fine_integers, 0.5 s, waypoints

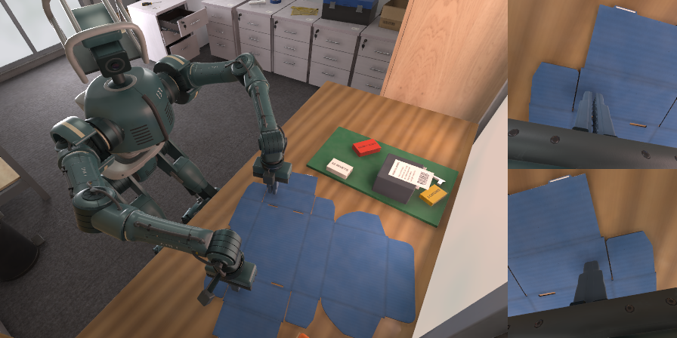R 623 -276 849, 1 1 -100, -98 -21 -1, 0. L 555 45 849, 1 0 -100, 98 20 1, 4. Base. Camera 840 -462 1587, -39 55 -74, 85 52 -6
62312,-27597,84869,-24337,19716,-46,0,55464,4504,84857,19753,24293,66,422,0,0,0

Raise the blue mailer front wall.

59080,-27274,82607,-24434,19616,-114,0,54001,5013,82601,20387,23738,10,700,32,-51,1
